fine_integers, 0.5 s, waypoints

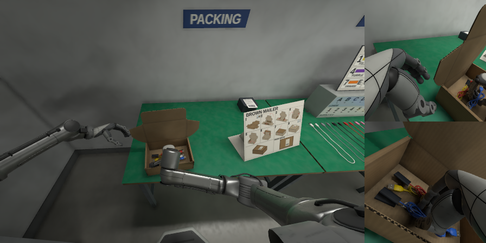R 529 18 829, 0 0 -100, 100 4 0, 12, tips 15 28 135, 25 60 135, 7 54 134, -12 54 131. L 613 241 960, -28 -66 -70, -92 40 0, 48, tips 13 -19 134, 25 -83 136, 7 -83 135, -12 -83 131. Base. Head -8 45. Camera 136 -9 1533, 70 -10 -71, -14 -99 0
52880,1803,82936,21780,22621,-32,1249,1481,2834,13512,2480,6035,13538,672,5371,13387,-1156,5382,13072,61274,24084,96036,13291,-20249,5610,4779,1339,-1899,13403,2522,-8290,13576,658,-8305,13545,-1164,-8325,13095,0,0,0,-1408,7839

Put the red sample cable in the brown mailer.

52712,614,81936,21768,22636,-17,3566,1365,2118,13389,2474,7420,13532,651,7723,13474,-1157,7159,13065,64038,18642,96036,13407,-20270,5578,4826,1316,-1866,13401,2520,-8307,13573,655,-8322,13542,-1161,-8345,13094,4,8,-2,-1398,7841
